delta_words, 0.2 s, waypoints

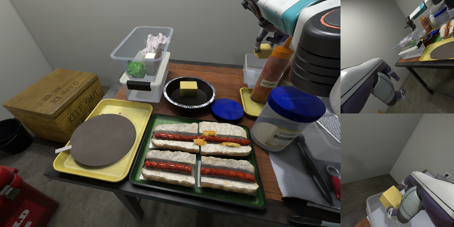R 381 241 608, 9 97 21, 95 -15 29, 24, tips 16 16 122, 16 77 123, 7 33 70, -8 29 64, -17 31 56. L -473 209 314, 25 93 25, -66 36 -67, 10, tips 15 -27 122, 15 -68 123, 6 -36 87, -9 -31 78, -19 -32 70. Camera 1132, 0 71 70, 100 0 0

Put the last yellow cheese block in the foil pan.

R left 1 tipaway 0 close 15t501517497i501485498m500500500r500500500l500500501 L right 0 open 1t499500500i500501500m500500499r500500500l500500500
